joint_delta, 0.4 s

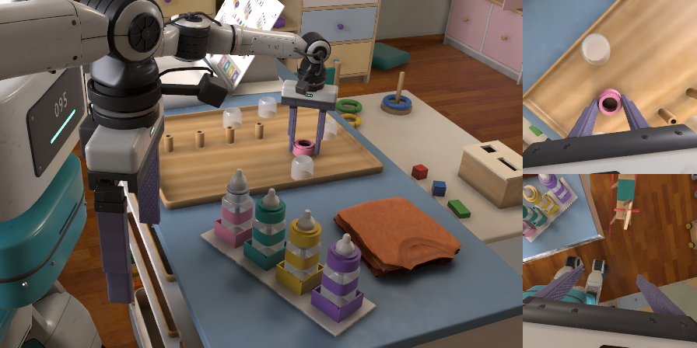R joints -12 135 44 123 -40 85 -127, 302 -219 323, 0 0 -100, 0 -100 0, 128. L joints 77 53 -84 33 -91 81 -118, 517 601 24, 0 0 -100, -99 13 0, 54. Torso joints 298. Base. Camera 452 -757 760, -2 85 -52, 100 6 5

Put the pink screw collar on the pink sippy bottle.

R502501502496503504499500 L590616443760510551727490 T497 B500500500
